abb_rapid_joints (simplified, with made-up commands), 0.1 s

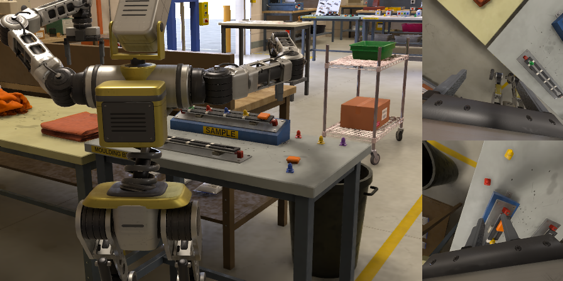R joints 97 51 -85 58 -91 101 -90, 535 -422 162, 0 1 -100, -99 -13 0, 36. L joints 135 46 -113 84 -61 104 -144, 449 275 312, 0 0 -100, 0 -100 0, 110. Torso joints 398. Base. Camera -1485 -315 569, 96 7 -27, 7 -100 -2
T_ROB_R: MoveAbsJ [96.8,50.7,-85.4,58.0,-91.1,100.7,-90.3], v10, fine, tool0;
T_ROB_R: g_MoveTo 35.8;
T_ROB_L: MoveAbsJ [134.8,45.6,-112.9,83.8,-61.0,103.8,-144.4], v10, fine, tool0;
T_ROB_L: g_MoveTo 110.0;
Set_torso [398.4];
Set_base [0.0,0.0,0.0];

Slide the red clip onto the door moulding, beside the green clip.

T_ROB_R: MoveAbsJ [96.0,48.3,-86.1,44.4,-93.2,99.1,-94.8], v600, fine, tool0;
T_ROB_L: MoveAbsJ [134.8,45.5,-112.9,83.8,-61.0,103.8,-144.4], v10, fine, tool0;
Set_base [0.0,0.1,0.0];
